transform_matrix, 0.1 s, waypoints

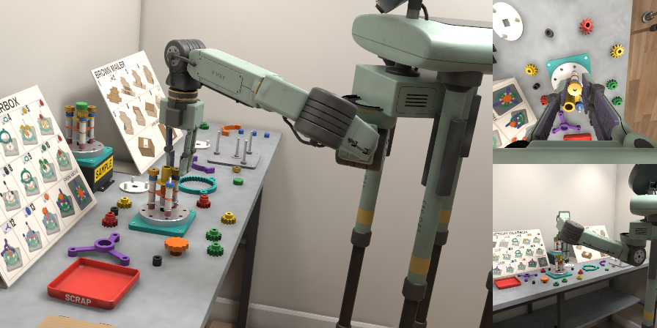R 655 -39 130, 0 1 -100, -80 60 1, 24. Base. Camera 951 1309 600, -30 -90 -31, -95 29 10
matrix: -0.596 -0.803 -0.001 0.655 -0.803 0.596 0.007 -0.039 -0.005 0.005 -1.000 0.130; gripper: 0.024
base: 0.000 0.000 0.000

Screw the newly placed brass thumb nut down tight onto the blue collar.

matrix: -0.767 -0.642 -0.001 0.655 -0.642 0.767 0.008 -0.039 -0.004 0.006 -1.000 0.130; gripper: 0.013
